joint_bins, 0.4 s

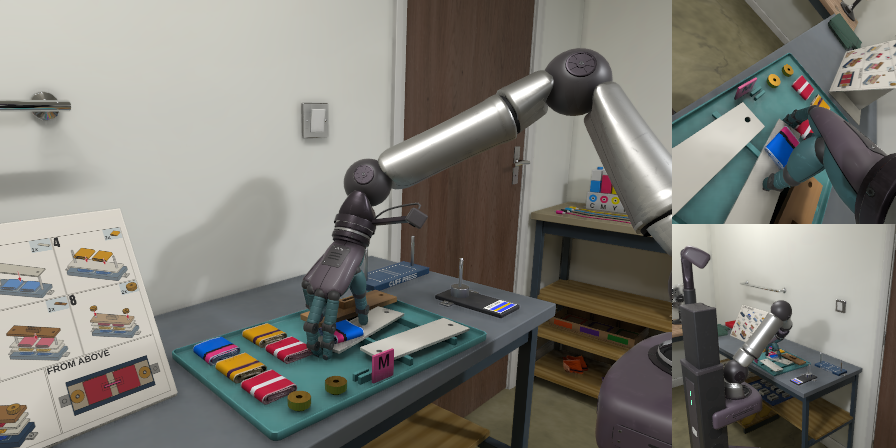R joints 13 42 50 91 -3 50 -71, 478 256 25, 2 -13 -99, -16 98 -13, 92, tips 15 -6 124, 23 100 126, 6 101 125, -10 40 66, -21 39 59. Torso joints 407. Base. Camera -50 785 355, 70 -68 -21, -70 -72 0

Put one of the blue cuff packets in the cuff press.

138 124 131 136 134 120 128 242 128 128 128 128 128 128 128 128 128 128 128 128 128 128 128 128 128 128 128
